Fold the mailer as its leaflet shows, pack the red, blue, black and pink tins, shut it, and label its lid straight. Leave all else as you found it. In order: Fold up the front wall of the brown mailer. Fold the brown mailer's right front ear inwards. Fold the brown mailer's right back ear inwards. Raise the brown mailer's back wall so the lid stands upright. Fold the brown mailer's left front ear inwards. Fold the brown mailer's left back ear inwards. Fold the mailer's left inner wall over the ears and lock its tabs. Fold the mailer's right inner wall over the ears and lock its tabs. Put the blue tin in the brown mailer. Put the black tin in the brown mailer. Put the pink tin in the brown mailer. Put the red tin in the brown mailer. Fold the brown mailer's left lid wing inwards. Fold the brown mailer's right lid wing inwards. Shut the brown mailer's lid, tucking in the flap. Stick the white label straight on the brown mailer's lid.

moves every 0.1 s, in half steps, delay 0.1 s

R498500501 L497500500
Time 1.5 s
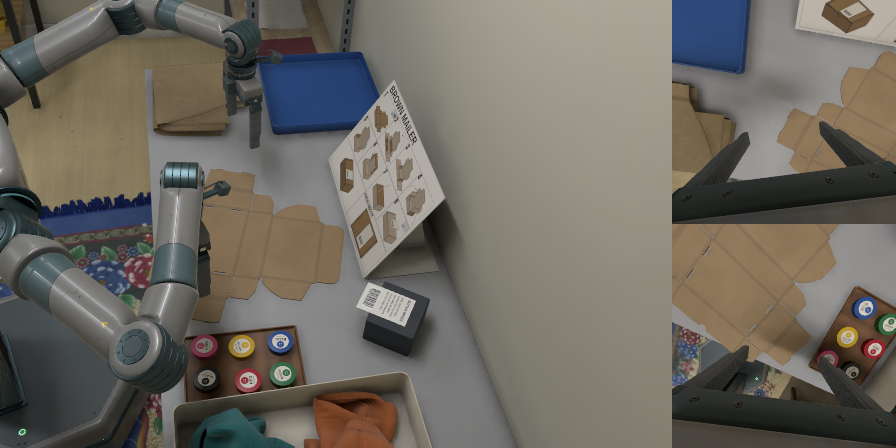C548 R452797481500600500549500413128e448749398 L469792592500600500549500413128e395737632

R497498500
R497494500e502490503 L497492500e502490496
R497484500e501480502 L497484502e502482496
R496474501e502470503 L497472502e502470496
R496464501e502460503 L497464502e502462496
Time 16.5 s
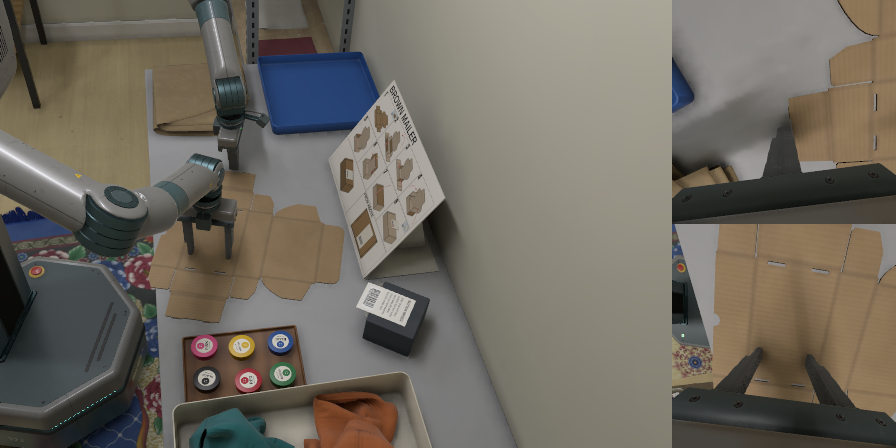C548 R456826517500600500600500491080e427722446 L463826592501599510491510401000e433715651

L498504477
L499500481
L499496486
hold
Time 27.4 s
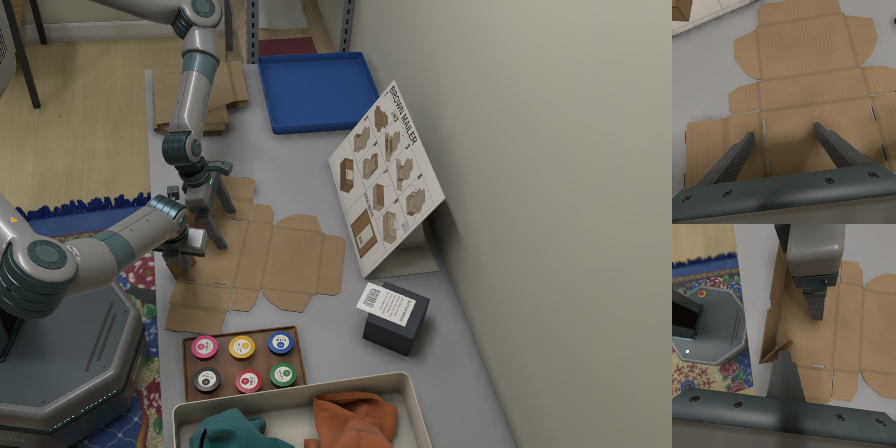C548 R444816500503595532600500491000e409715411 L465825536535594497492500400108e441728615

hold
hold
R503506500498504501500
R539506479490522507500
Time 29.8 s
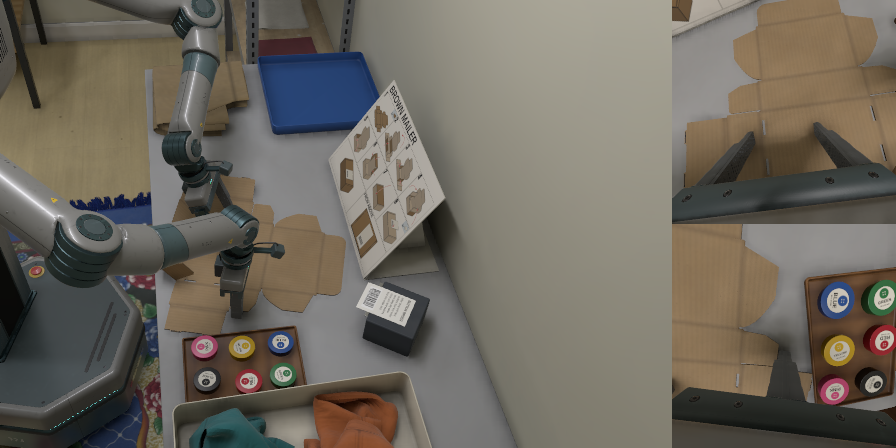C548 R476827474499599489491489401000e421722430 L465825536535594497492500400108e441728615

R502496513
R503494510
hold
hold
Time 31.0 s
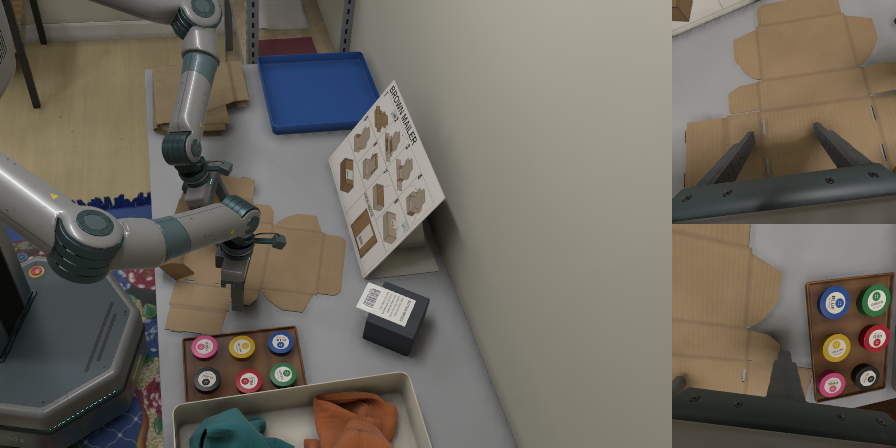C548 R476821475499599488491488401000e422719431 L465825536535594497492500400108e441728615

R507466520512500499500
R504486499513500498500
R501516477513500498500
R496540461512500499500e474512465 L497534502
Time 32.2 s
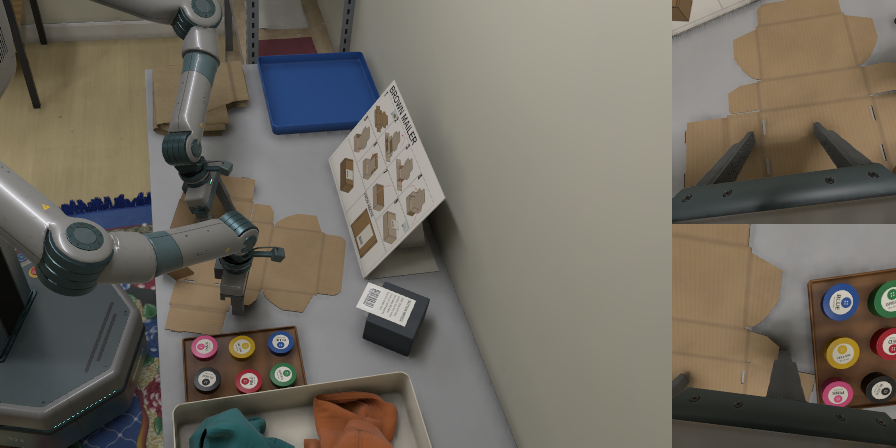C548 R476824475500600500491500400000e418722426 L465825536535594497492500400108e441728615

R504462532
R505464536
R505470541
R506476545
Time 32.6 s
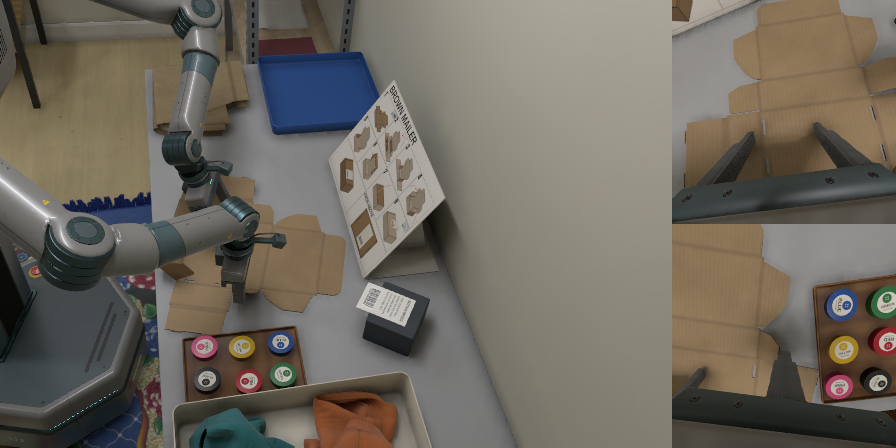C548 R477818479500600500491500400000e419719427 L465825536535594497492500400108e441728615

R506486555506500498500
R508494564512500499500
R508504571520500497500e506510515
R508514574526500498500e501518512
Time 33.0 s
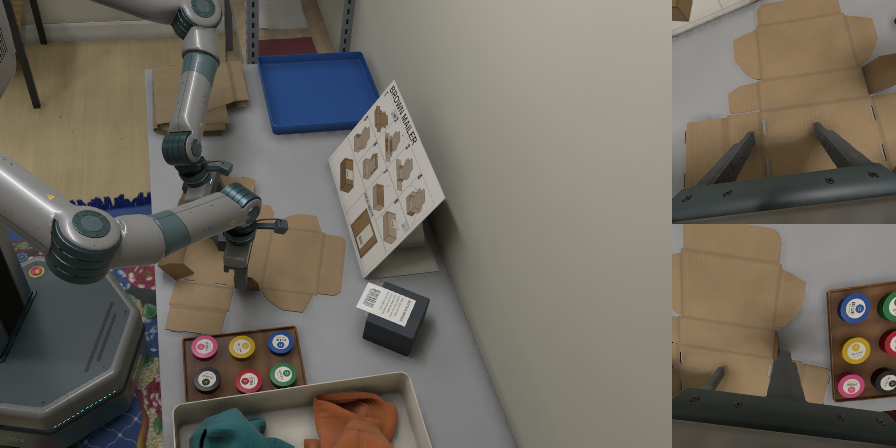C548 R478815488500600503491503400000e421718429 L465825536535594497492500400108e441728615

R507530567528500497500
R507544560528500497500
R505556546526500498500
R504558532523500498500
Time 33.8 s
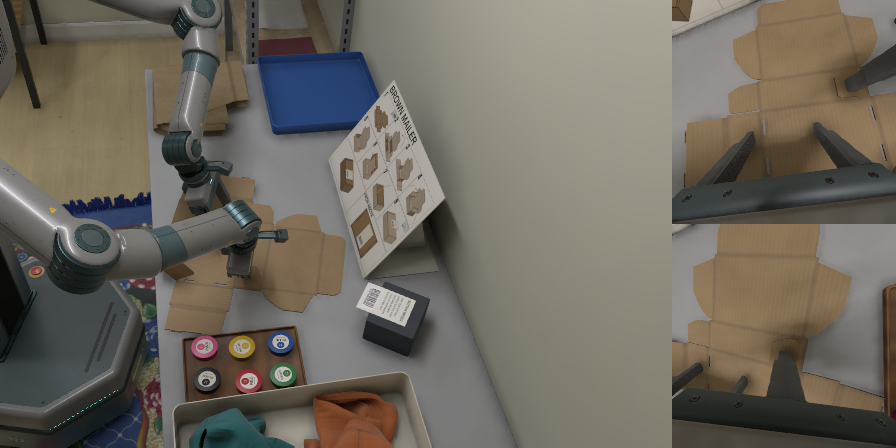C548 R479825501503597525491525404000e419729432 L465825536535594497492500400108e441728615

R499492488497466492500
R498474474494434485500e503466480
R496458458489406478500
R496450451489394478500
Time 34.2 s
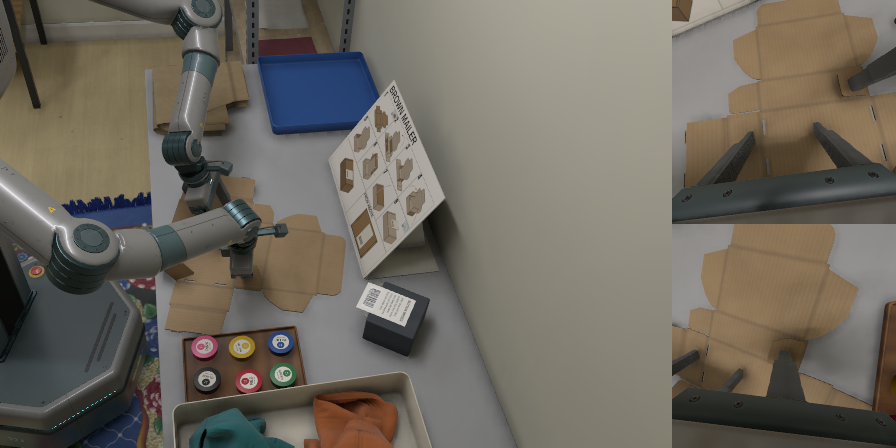C548 R479823499502597524512524404000e418728431 L465825536535594497492500400108e441728615

R495458454491388482500
R496472461492386486500
R498484467493384490500e515474506
R497492470492384493500e519476516
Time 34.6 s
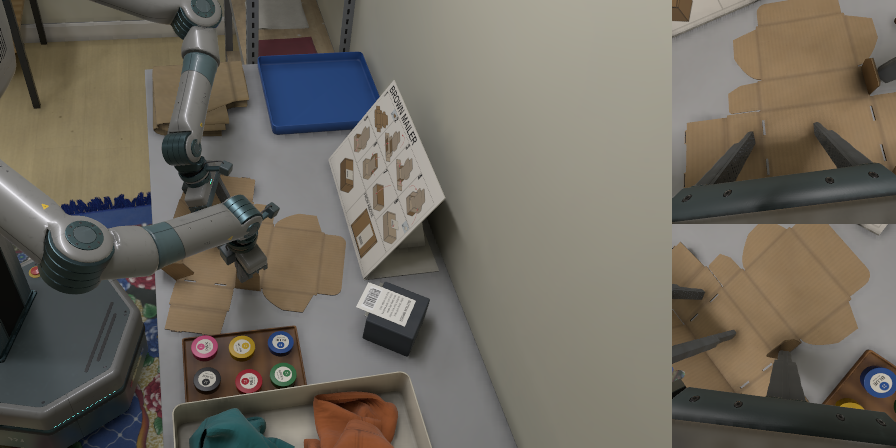C548 R478816492499598520566516426000e418722427 L465825536535594497492500400108e441728615

R499496468494384495500e519480519
R495496466493390498540e515484516
R478500467499418508540e512490513
R463502470501452519540
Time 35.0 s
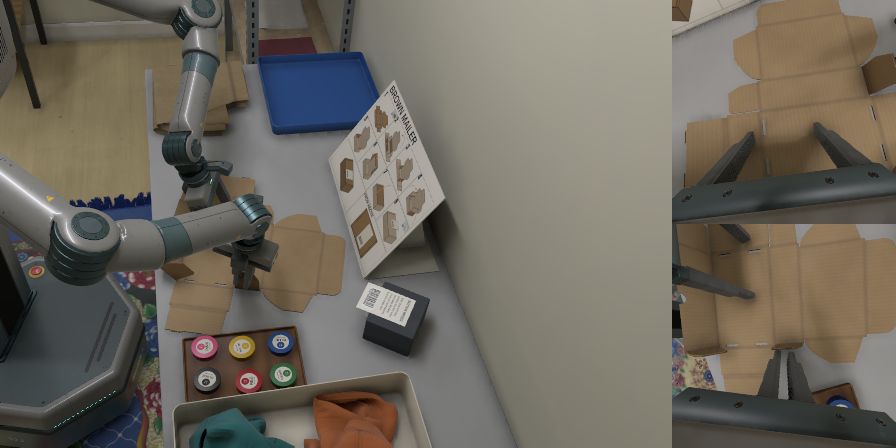C548 R478815488492599514595512471012e421719429 L465825536535594497492500400108e441728615

R466502488502480526540
R479498508502492523540
R493498535502498516540
R497500550500500510535
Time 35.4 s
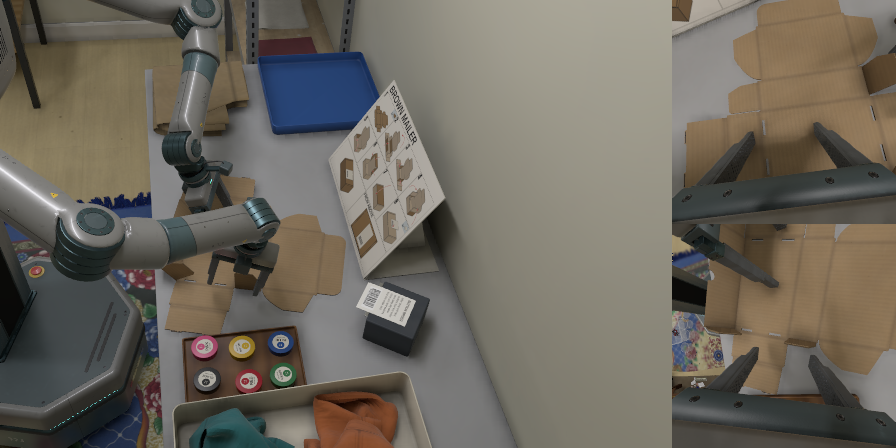C548 R473814485478597513597523491107e422719432 L465825536535594497492500400108e441728615

R491502544
R484500529
R480494513500500500500
R479486505
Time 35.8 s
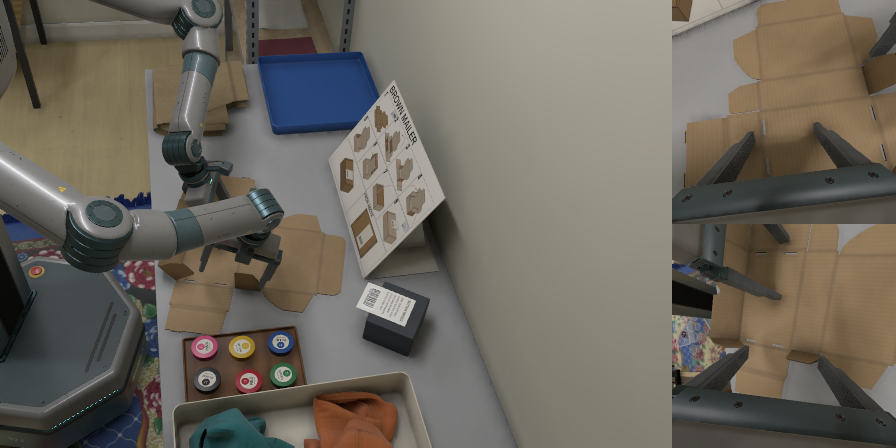C548 R471814491475596512596526491128e424720436 L465825536535594497492500400108e441728615

R475480503
R468476504
R460476503500500500500
R452478503500500500500e488474464
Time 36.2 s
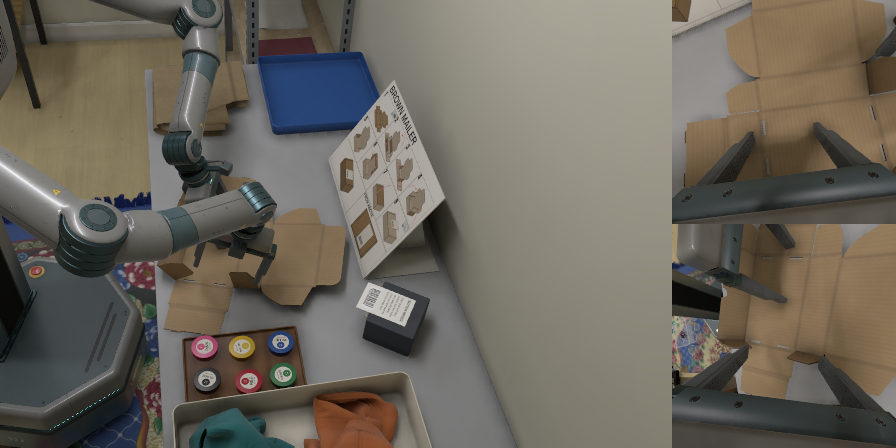C548 R468810492477596512597524491128e423718433 L465825536535594497491500400108e441728615

R446484505500500497500
R442492506500500493500
R442502506498500487500
R445514503497500480500
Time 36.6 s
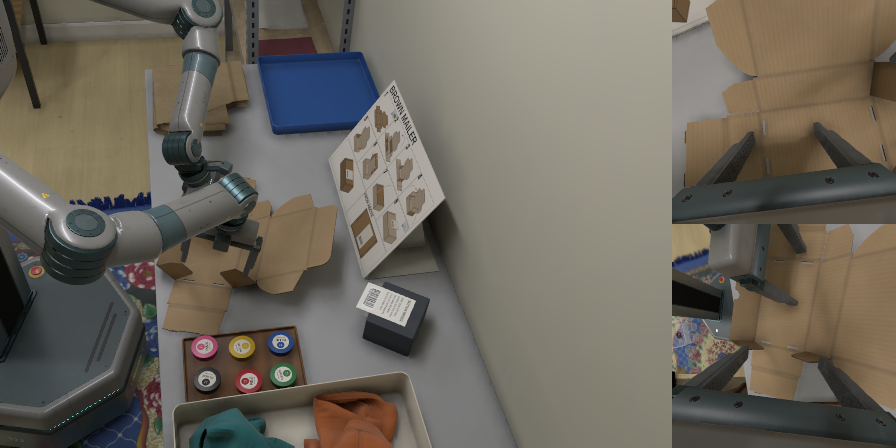C548 R461807493482598512598520491128e421714426 L464825536535594497491500400108e441728615

R454524502497500472500
R464528502497498470500
R480528503499498478500
R494524502500500490488
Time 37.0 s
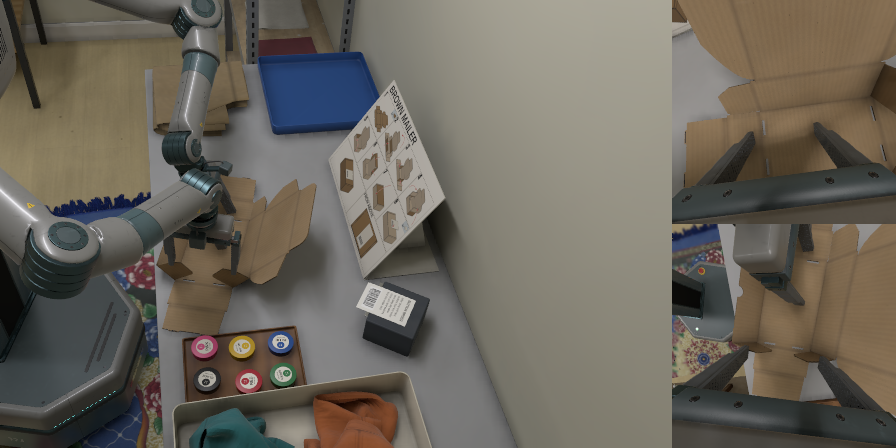C548 R455809493498599510600502491128e416714419 L464825536535594497491500400108e441728615

R501522502502500499500
R503526500501500502478
R500530500
R500532500500500503474
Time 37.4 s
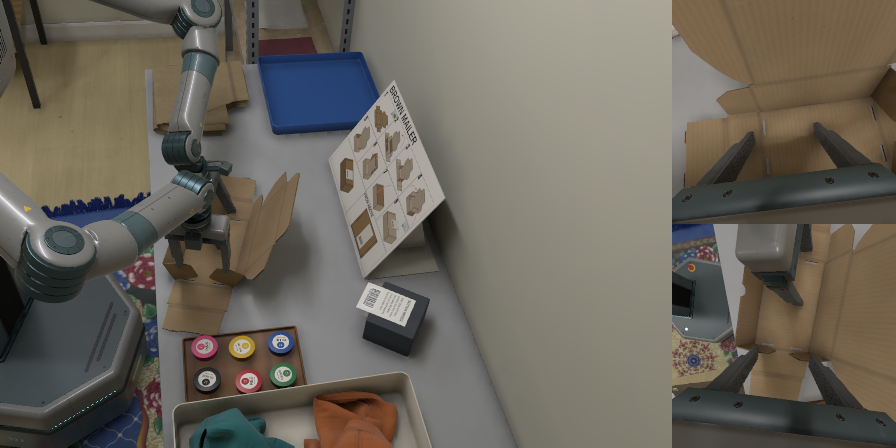C548 R456809493503599511600498491094e414715417 L464825536535594497491500400108e441728615

R498538501
R498538501499500506477
R497542502499500506500
R500538503499500506482
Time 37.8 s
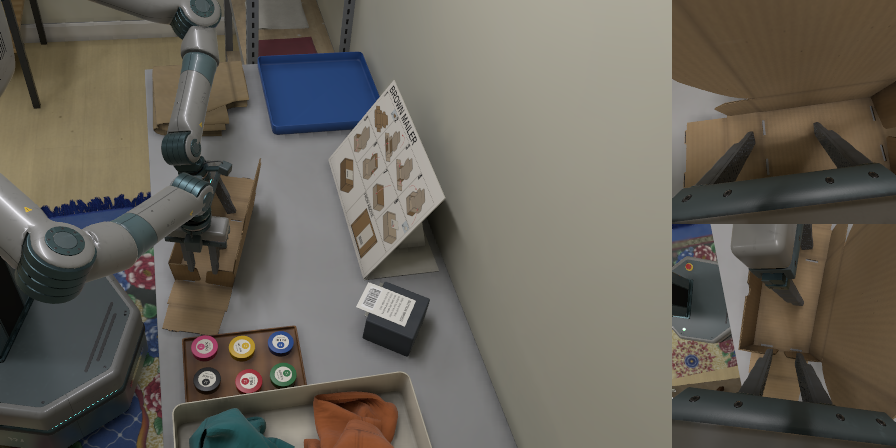C548 R456812493503599511600498491043e414716418 L464825536535593497491500400108e441728615

R498542504
R499536506
hold
R496534505498498504500
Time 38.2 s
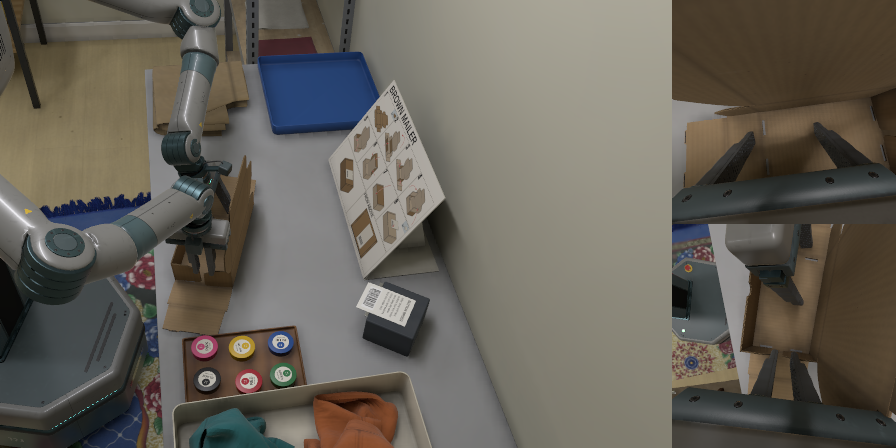C548 R456813494503599511600498490023e414717418 L464825536535593497491500400108e441728615

hold
hold
hold
L492490509493504510460
L485448516486508515460e506450562
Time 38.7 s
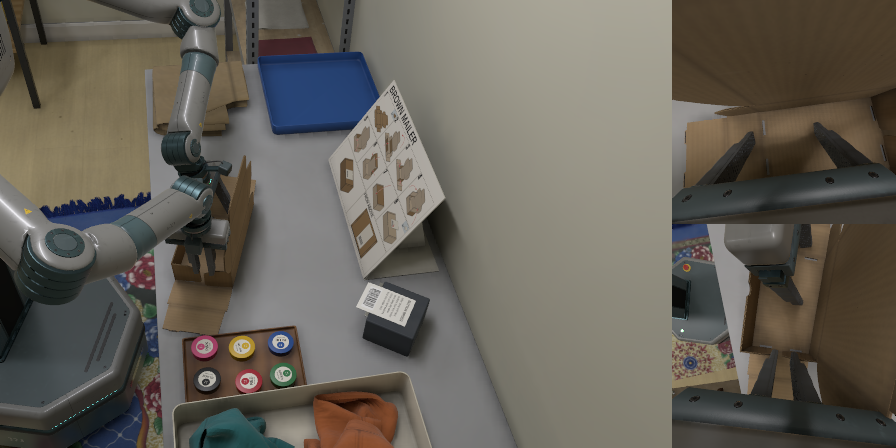C548 R456813494504599511599497490023e414717418 L464825536535593497491500400108e441728615

R496532505 L470416530478510521460
R496532505499498506508 L457396542472510523460
R496530505 L431408558471508524460
L414428566471508524471
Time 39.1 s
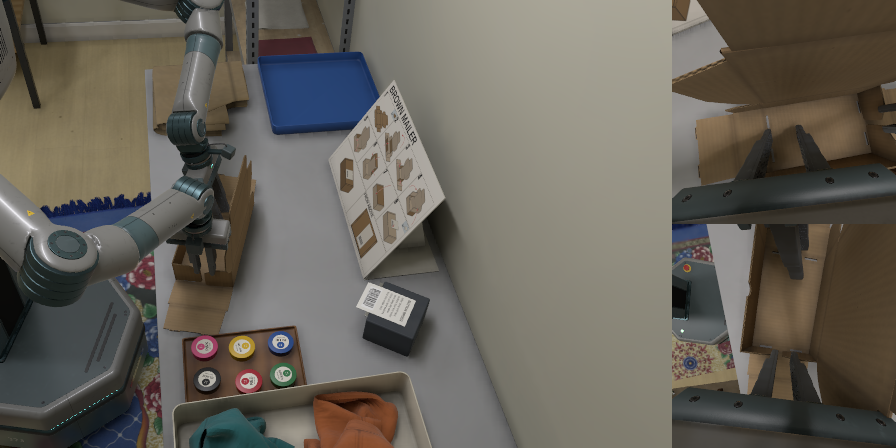C548 R457813494503599511600498490027e414717418 L461816539527596488487491401029e441721627

L400456574472506523500e446470645
R494532502 L396486577474506522500e436484635
L408532573
L430568564490502510500
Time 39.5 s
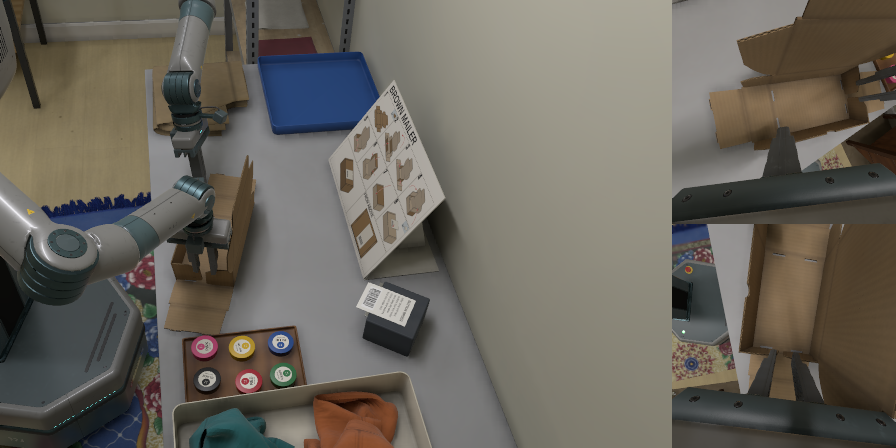C548 R457813494503599512599498490028e414717418 L447806550515595472486474404000e433716649

L477574549
L523560535
L560534518
L576518498e522480479
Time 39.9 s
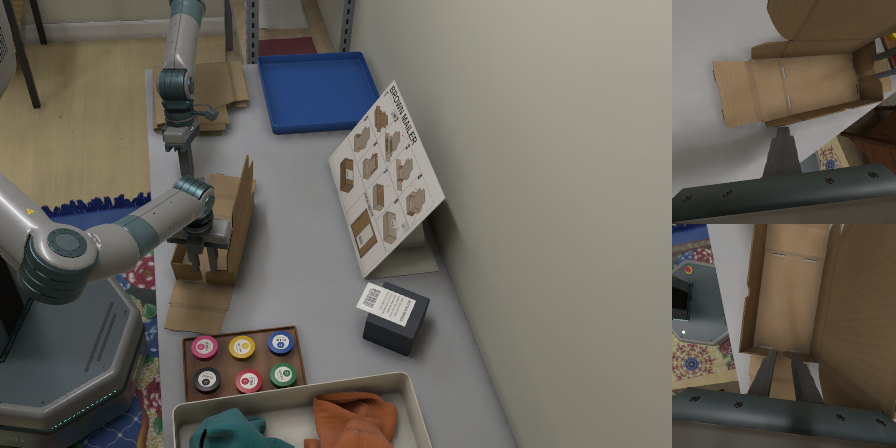C548 R457813494503599512599498490028e414717418 L440816559511594468486469406000e426721658

L579506472
L572502449
L555500430
L535500419
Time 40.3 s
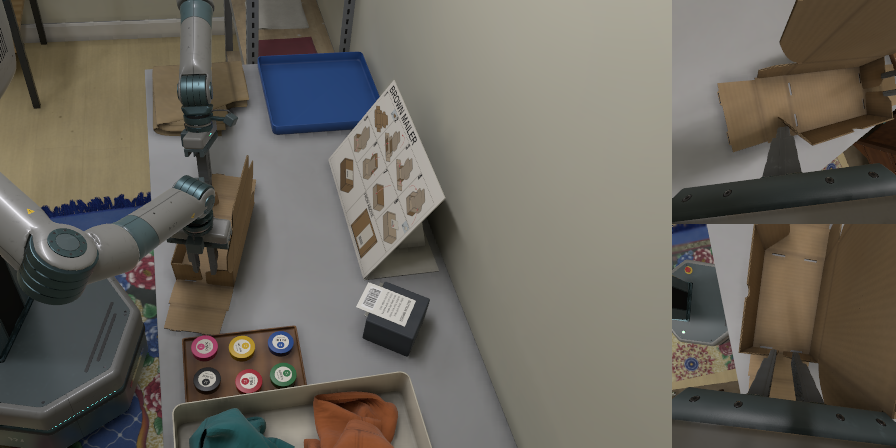C548 R457813494503599512599498490028e414717418 L451817556510594468486469406000e430719653

L510498416
L486498418e528510434
L462500429
L449504441
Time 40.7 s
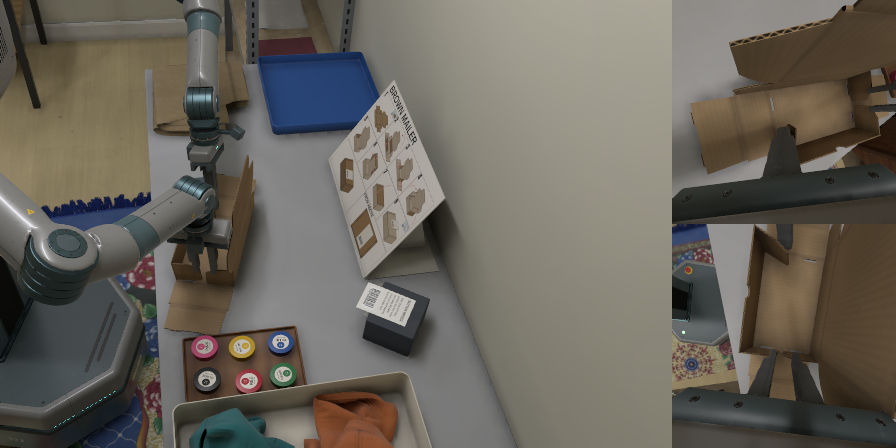C548 R457813494503599512599498490028e414717418 L455817544510594468486470406000e435721642

L456508461
L475512479
L491514492
L503514500
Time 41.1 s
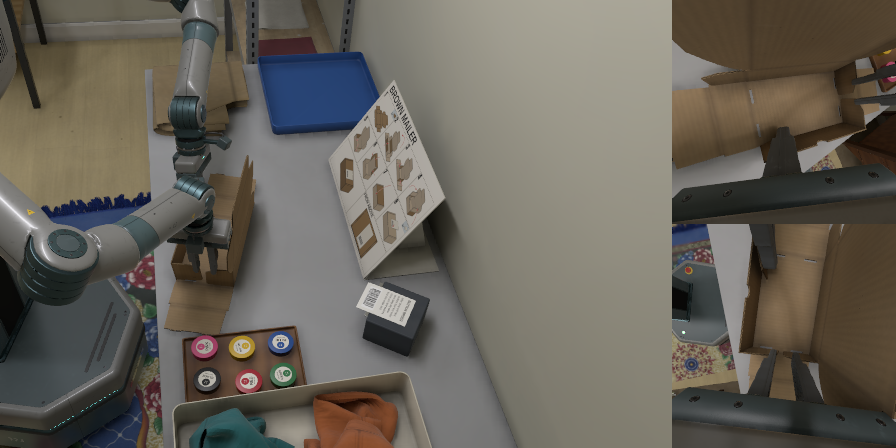C548 R457813494503599512599498490028e414717418 L448817536510594468486470406000e436724637

L523508511496500501500
L544500522491502502500
L563492531488502501500
L571490535488502501500e496466538
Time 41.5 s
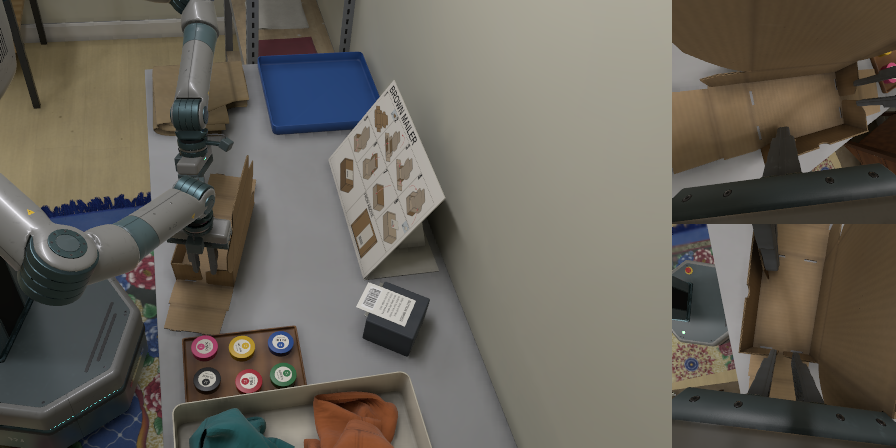C548 R457813494503599512599498490028e414717418 L451818537510594466486468406000e436724638

L564486542487502502500e492466543
L554486552486502501500e485468554
L545484561484502502500
R494532499495498504500 L544482567484502502500
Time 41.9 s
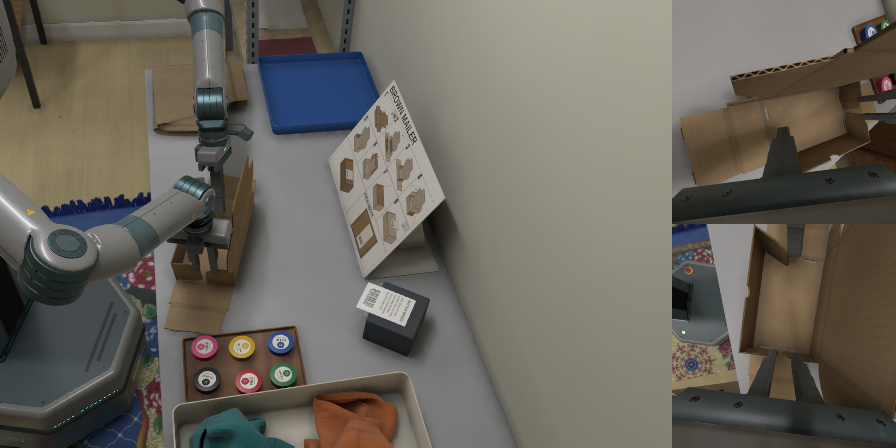C548 R457813494503599512599498490028e414717418 L460816543509591460485462409000e434720645

L555474581484502502500
L572468591483502500500
L603472578
L620486548491500502500
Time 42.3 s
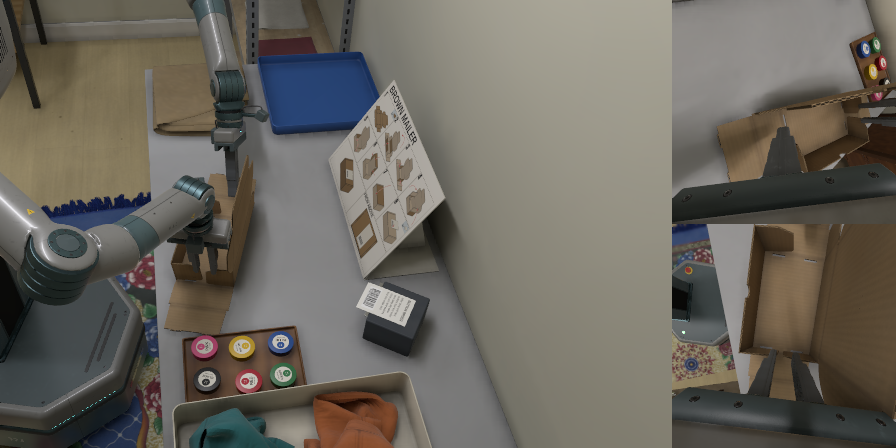C548 R457813494503599512599498490028e414717418 L467813553507588453484455412000e430716655

L606516499496500501500e526516451
L570544463
L512550456500500497500
L467544472501500494500
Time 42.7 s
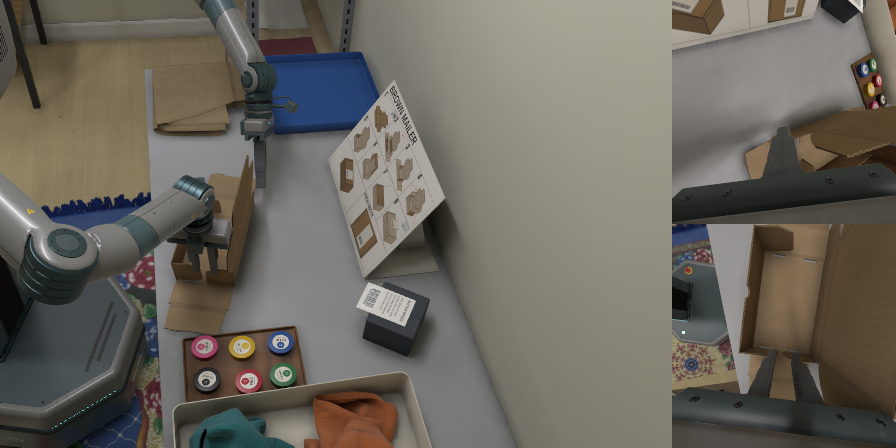C548 R457813494503599512599498490028e414717418 L485812559507585449485450415000e431718652

L434528489500500493500
L419516495500500493500
L417508482505500494500
L418504464511498494500
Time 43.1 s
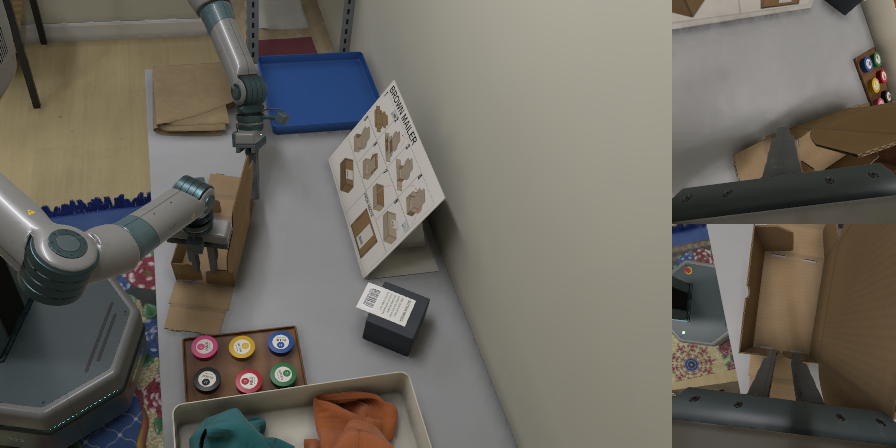C548 R457813495503599512599498490028e414717418 L478817556510585449483451415000e430720652

L434500444517498492500
L452498431521496492500e531500445
L476496428523494491500e538502424
L497496425523494491500e544500408
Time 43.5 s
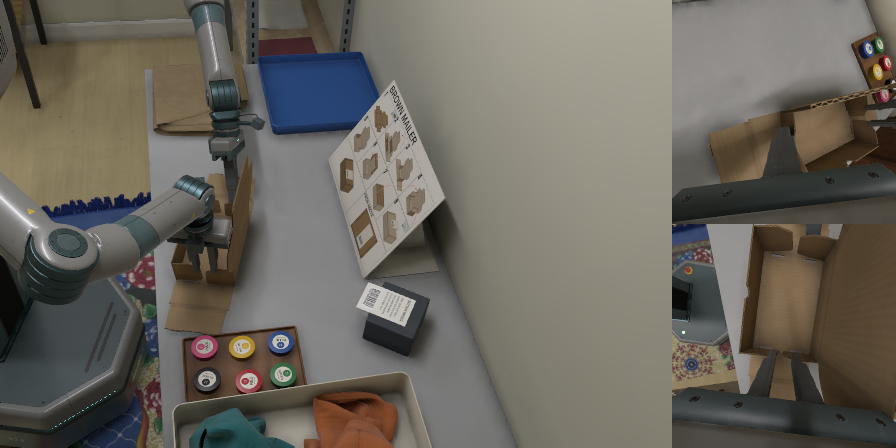C548 R457813495503599512599498490028e414717418 L467817549513589455482458411000e432720650

L522500426523494491500
L539504431523494491500
L537508450
L524510472
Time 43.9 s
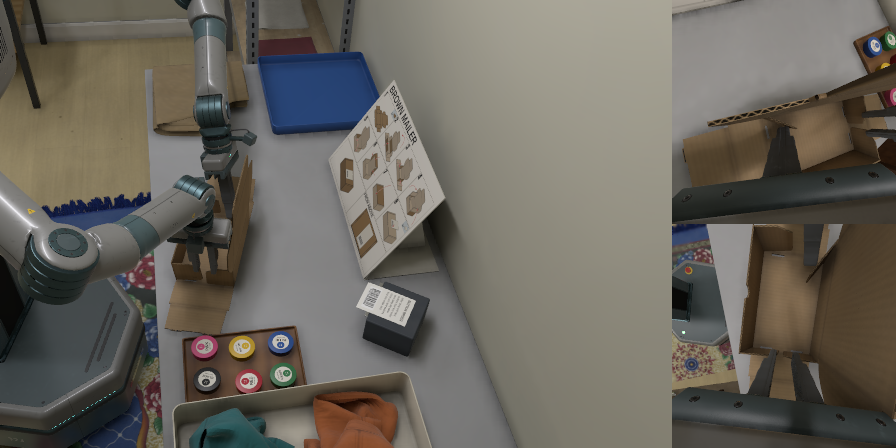C548 R457813495503599512599498490028e414717418 L467817539518592466483469407000e438721635

L510512490
L498508504503500500500
L479488528506500505500
L460462554510498510500
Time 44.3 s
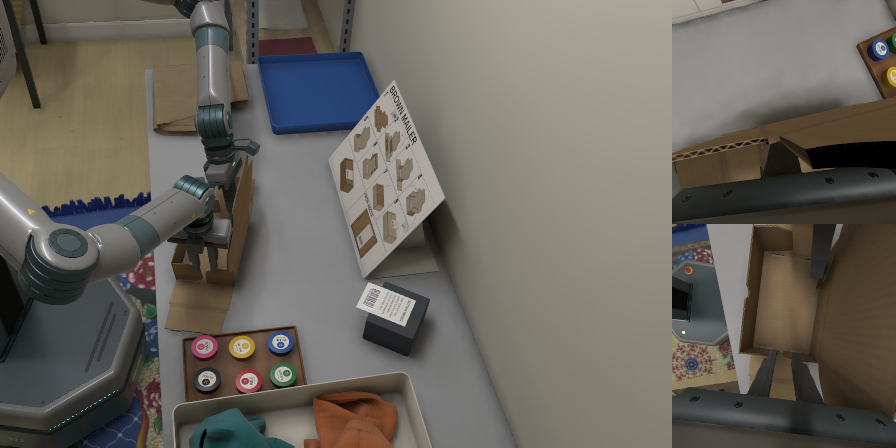C548 R457813495503599512599498490028e414717419 L471818534521594471484474405000e440721629

L456440578516496515500e504430549
L463434595523496521500
L478456611530496520500
L487486627534498519500
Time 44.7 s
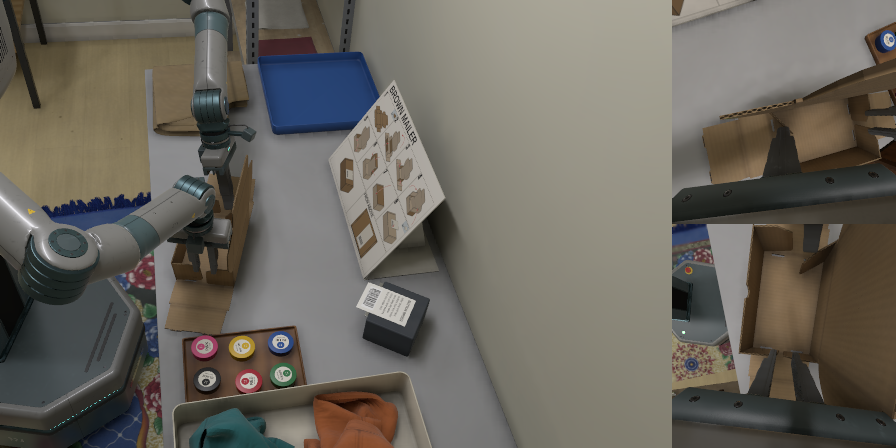C548 R457813495503599512599498490028e414717418 L465810544515596478487480403000e440714635

L495510638538498517500e497460527
R493530498495498504510 L499522643539498516500e497470522
L502536640535498514500e494482522
R492530499 L502552630530498510500e489500526
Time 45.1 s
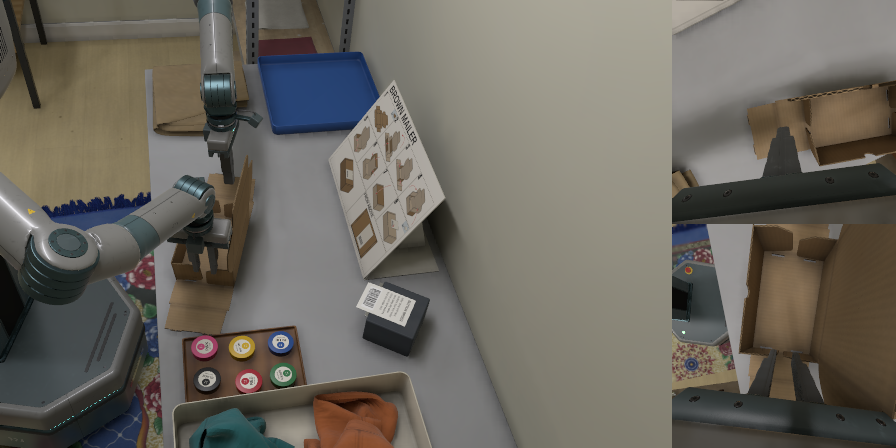C548 R457813495503599512599498490031e414717418 L464809564506600497489498401000e440707640

L505578601e489522516
R492532499498498504500 L504594569
L503582538494500502500
L500556517482500503500
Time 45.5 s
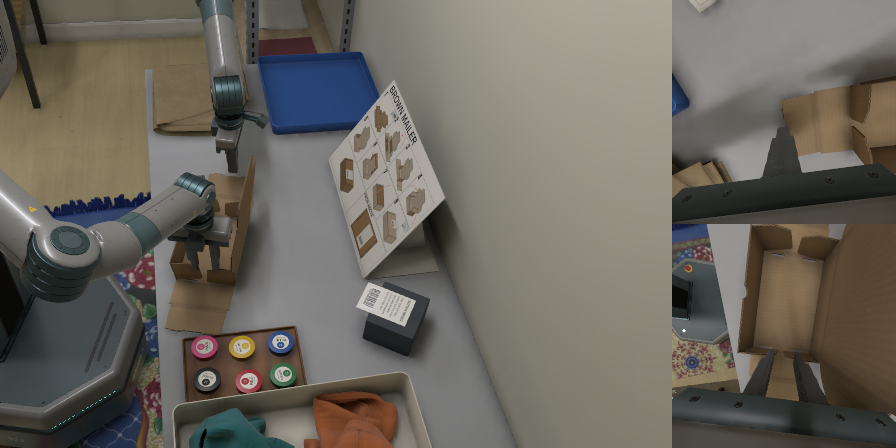C548 R457812495503599510600498490035e415717419 L464819582502600509490509401000e438709643

L502528506480500503500
hold
hold
hold
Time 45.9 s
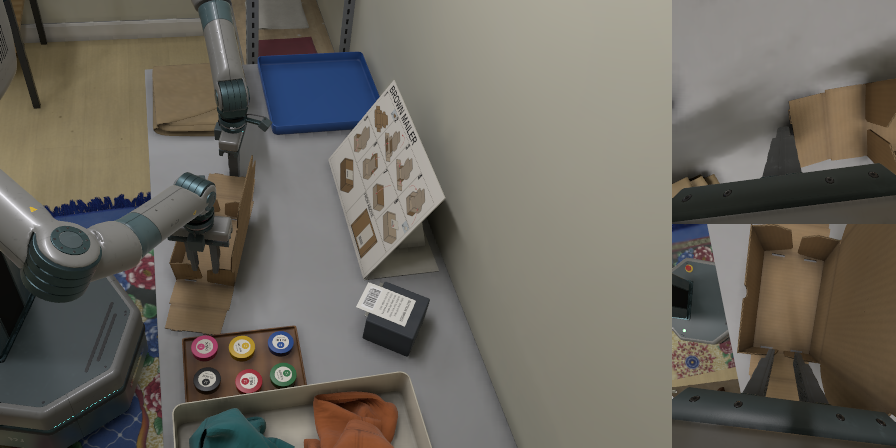C548 R457812495502599511600499491036e415717419 L464826584500600501490501401000e435713648

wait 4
L500504500
hold
hold
L497506492500498500500
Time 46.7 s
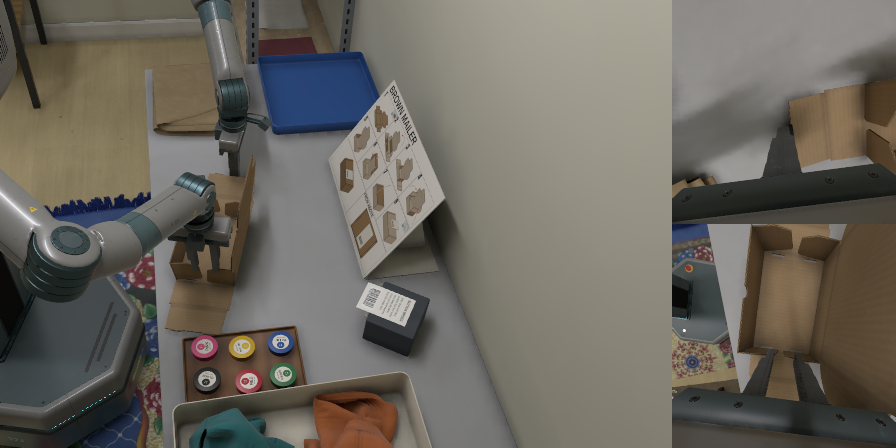C548 R457812495502599511600499491036e415717419 L464826584500600500490500401000e434714648

L495506486
L493496480500496500500
L495480479
L497466475
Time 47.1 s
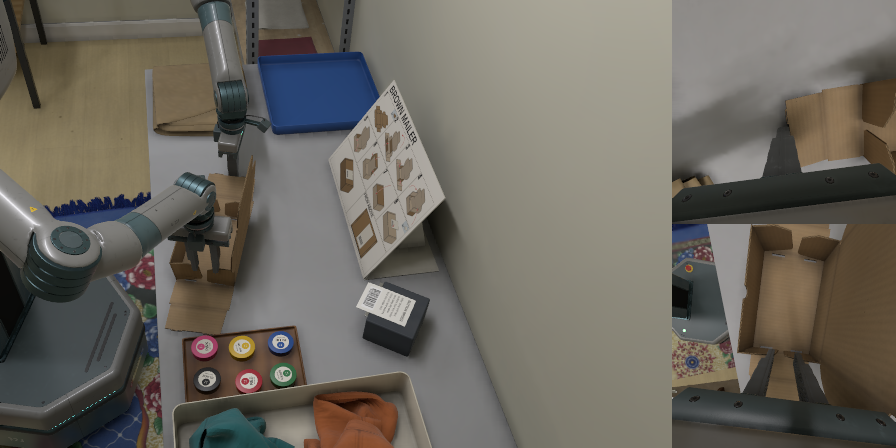C548 R457812495502599511600499491036e415717419 L464826583500600500491500400000e435714648

L496460471
L497460465
L496464461
L495468456
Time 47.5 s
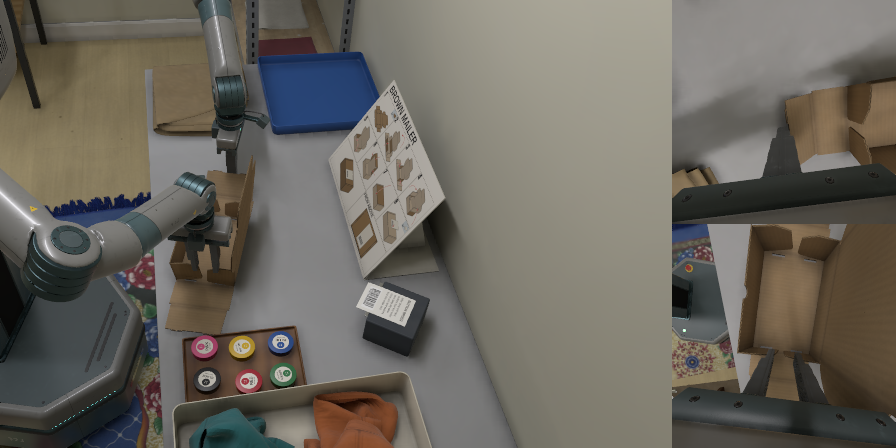C548 R457812495502599510600499491036e415717419 L463820579500600500492500400000e436712647

L495474454e519482469
L494482448
L494486445
L494482445
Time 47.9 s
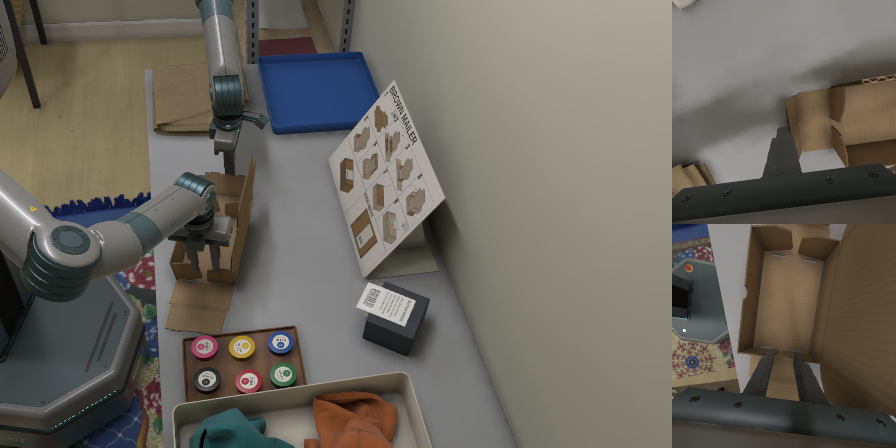C548 R457812495502599511600499491036e415717419 L463815572500600500492500400000e438709643

L494474448
L495466446
L495464446500500500510
L494468445
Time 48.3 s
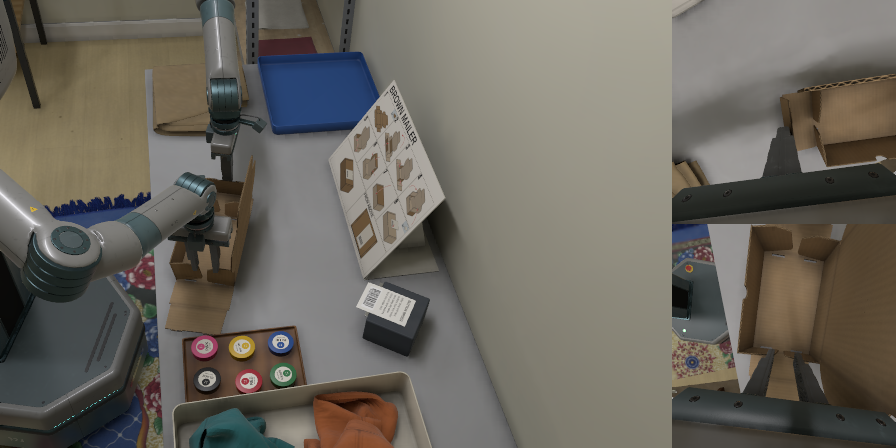C548 R457812495502599511600499491036e415717419 L462811564500600500492500400000e441708638

L495474449500500500520
L496480451
L497488455500500500516e512490466
L496498458e513492463
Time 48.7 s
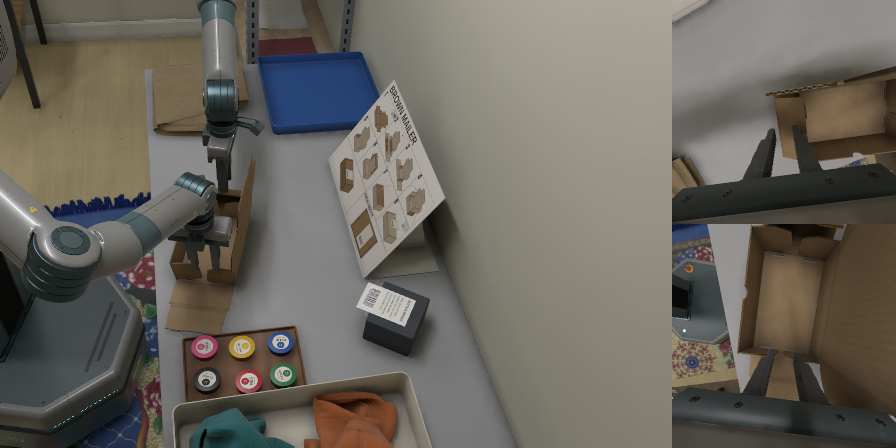C548 R457812495502599511600499491036e415717419 L461806556500600500492500400044e443707632

L496508458500500500506
L497518455
L497522455
L497518465
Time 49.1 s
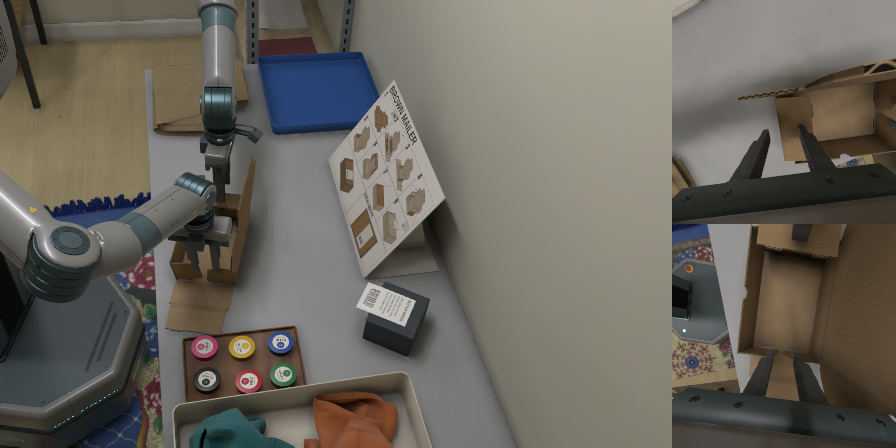C548 R457812495502599511600499491036e415717419 L461807549500600500492500400052e445707626

hold
hold
hold
hold
R492536496500500503492 L501516494
